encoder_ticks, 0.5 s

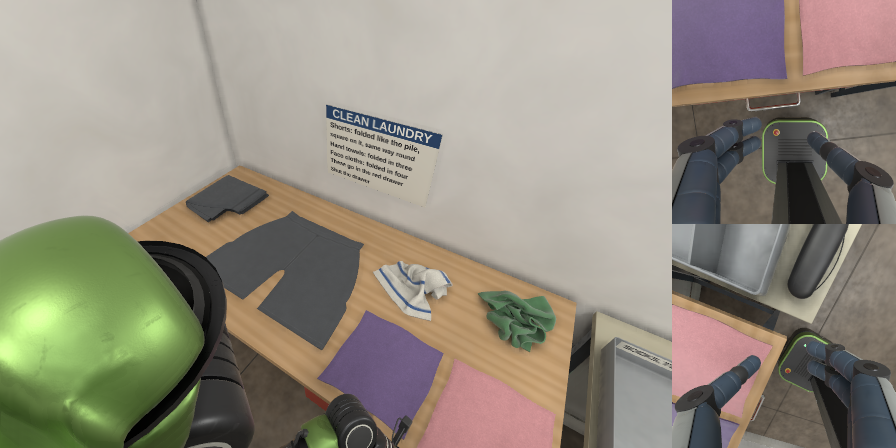R joints 22 -9 116 33 -83 126, 432 -300 972, 0 1 -100, -82 -57 0, 50, tips 0 -34 145, 12 33 146, -12 33 146. L joints -23 -31 124 35 -70 97, 302 79 932, 26 0 -97, -9 -100 -3, 49, tips 0 34 145, 12 -33 147, -12 -33 147. Torso joints 771. Base. Head 40 42. Camera 97 52 1784, 57 48 -67, 64 -77 0
2303,1941,3363,2427,1104,3477,50,0,-34,145,12,33,146,-12,33,146,1790,1696,3454,2443,1253,3146,49,0,34,145,12,-33,147,-12,-33,147,771,0,0,2048,2503,2527

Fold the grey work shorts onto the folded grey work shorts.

2304,1940,3364,2427,1103,3476,50,0,-34,145,12,33,146,-12,33,146,1787,1694,3455,2441,1255,3148,50,0,34,145,12,-33,147,-12,-33,147,771,22,141,2134,2503,2527
